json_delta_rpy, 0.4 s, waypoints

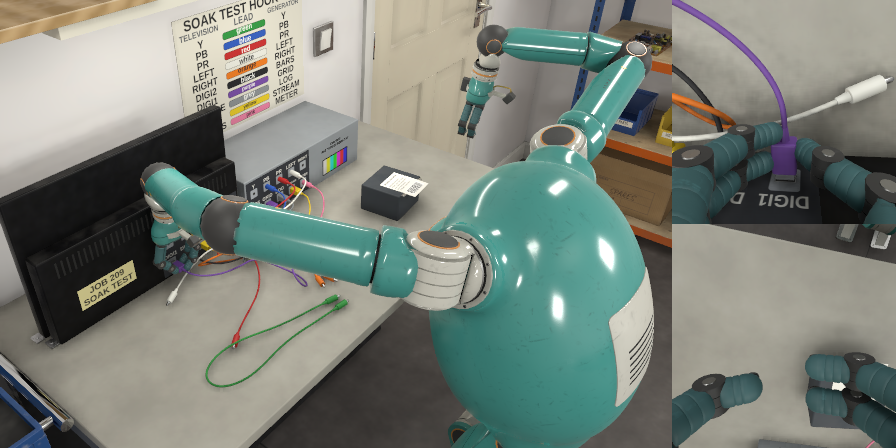R 344 -400 1052, 10 2 -99, -25 97 -1, 26, tips 0 -22 130, 12 21 131, -12 21 130. L 648 287 895, 8 -11 -99, 7 99 -10, 10, tips 0 15 145, 12 -9 146, -12 -14 146. Base. Camera -318 931 1785, 52 -63 -57, -77 -64 1

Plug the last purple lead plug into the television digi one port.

{"right": {"position": {"x": 0.6, "y": 0.2, "z": 0.0}, "thumb": {"thumb_x": 0.0, "thumb_y": 0.3, "thumb_z": 0.1}, "index": {"index_x": 0.0, "index_y": -0.4, "index_z": -0.2}, "middle": {"middle_x": 0.0, "middle_y": 0.0, "middle_z": -0.1}}, "left": {"position": {"x": 5.1, "y": 0.4, "z": -0.2}, "rotation": {"roll": 0.0, "pitch": -0.1, "yaw": 0.0}, "grip": 0.00, "thumb": {"thumb_x": 0.0, "thumb_y": -14.2, "thumb_z": -5.9}, "index": {"index_x": 0.0, "index_y": 10.5, "index_z": -4.4}, "middle": {"middle_x": 0.0, "middle_y": 9.7, "middle_z": -3.5}}, "base": {"forward": 0.0, "left": 0.4, "turn_left": 0.0}}
